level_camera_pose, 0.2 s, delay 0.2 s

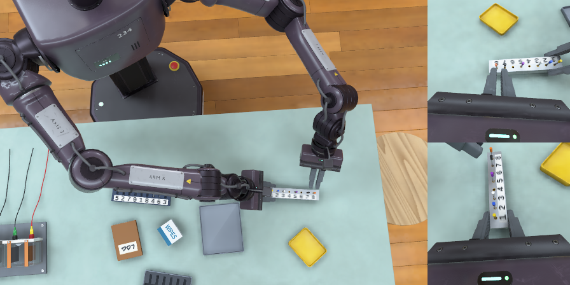R 180 1311 59, 67 74 -4, -6 0 -100, 30. L 303 1272 84, -4 72 -69, -98 11 16, 7. Base. Camera 1332, 1 99 16, 100 -1 0
R545828265567574496494500400030 L576818271496572431402511516007 B500500500

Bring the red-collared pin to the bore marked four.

R545828265567574496494500400001 L565816279495572431420539546009
